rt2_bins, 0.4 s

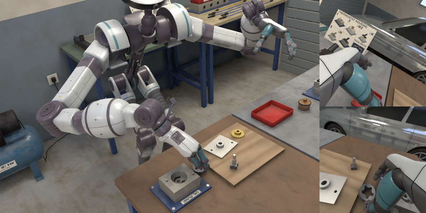R 827 -222 56, -1 36 -93, 100 9 2, 44, tips 21 14 153, 22 102 155, 8 54 93. L 686 308 272, 46 -65 -61, -76 -64 12, 119, tips 21 13 152, 30 -130 154, 6 -130 154. Camera 1495 -694 810, -75 39 -53, 52 85 -11

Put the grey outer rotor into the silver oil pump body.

0 128 129 124 128 128 128 161 128 128 128 128 128 128 128 128 128 128 128 128 128 128 128 0 128 128 128 128 128 128 128 128 128
